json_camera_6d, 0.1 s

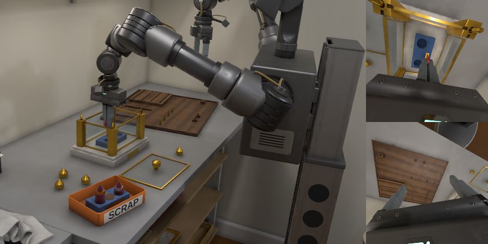R 66 -254 1670, -8 93 34, 22 35 -91, 110. L -249 2 1442, -8 93 35, -90 -22 37, 3. Base. Camera 1423, 8 -93 -35
{"right": {"position": [0.066, -0.254, 1.670], "rotation": [0.971, 0.000, 0.238, 0.222, 0.355, -0.908], "gripper": 0.110}, "left": {"position": [-0.249, 0.002, 1.442], "rotation": [-0.426, 0.288, -0.857, -0.901, -0.220, 0.374], "gripper": 0.003}, "base": [0.000, 0.000, 0.000]}

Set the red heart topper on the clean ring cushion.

{"right": {"position": [0.066, -0.254, 1.670], "rotation": [0.971, 0.000, 0.238, 0.222, 0.355, -0.908], "gripper": 0.110}, "left": {"position": [-0.250, 0.002, 1.442], "rotation": [-0.426, 0.289, -0.857, -0.901, -0.221, 0.374], "gripper": 0.038}, "base": [0.000, 0.000, 0.000]}
